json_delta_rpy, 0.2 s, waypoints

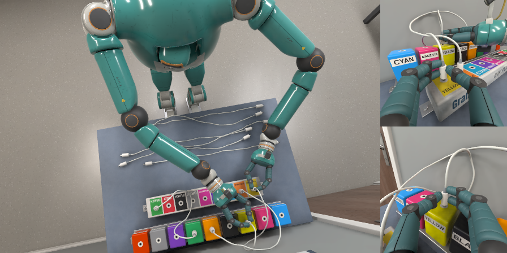R 758 125 134, 85 53 -1, 53 -84 12, 7, tips 0 -10 145, 12 13 146, -12 14 147. L 655 196 76, 85 -52 1, -51 -85 -11, 7, tips 0 12 145, 12 -11 146, -12 -13 147. Base. Camera 618 -48 992, -26 5 -97, 18 98 0

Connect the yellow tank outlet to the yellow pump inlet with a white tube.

{"right": {"position": {"x": 1.0, "y": -0.2, "z": -9.1}, "rotation": {"roll": -0.4, "pitch": 0.6, "yaw": 0.0}, "grip": 0.00, "thumb": {"thumb_x": 0.0, "thumb_y": 18.3, "thumb_z": -8.6}, "index": {"index_x": 0.0, "index_y": -12.7, "index_z": -5.0}, "middle": {"middle_x": 0.0, "middle_y": -15.2, "middle_z": -6.0}}, "left": {"position": {"x": -0.4, "y": 0.1, "z": -9.8}, "rotation": {"roll": -0.1, "pitch": 0.5, "yaw": -0.1}, "grip": 0.00, "thumb": {"thumb_x": 0.0, "thumb_y": -18.0, "thumb_z": -9.3}, "index": {"index_x": 0.0, "index_y": 12.8, "index_z": -5.2}, "middle": {"middle_x": 0.0, "middle_y": 15.1, "middle_z": -5.9}}, "base": {"forward": -0.2, "left": -0.1, "turn_left": 0.0}}
